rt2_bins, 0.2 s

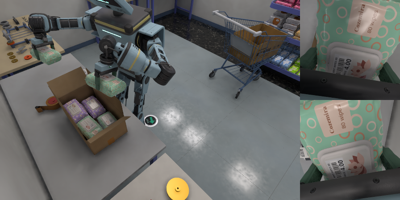R 446 -288 427, 18 0 -98, 98 0 18, 95. L 447 277 469, 30 0 -95, 95 -1 30, 97. Base. Camera 878 877 1098, -55 -41 -73, -59 81 -1

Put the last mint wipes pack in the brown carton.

0 128 128 128 128 128 128 45 128 128 128 128 128 128 40 130 142 124
